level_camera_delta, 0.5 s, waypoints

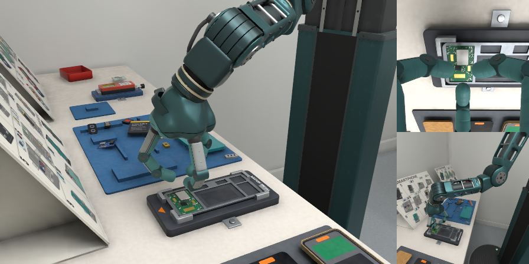R -24 318 526, 0 100 0, 100 0 -7, 24, tips 0 -21 137, 18 10 136, -17 10 136. Base. Camera 369, 0 40 92, 100 0 0

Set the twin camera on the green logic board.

R405499656500560500497t500501500i499499500m501500500 B500500500
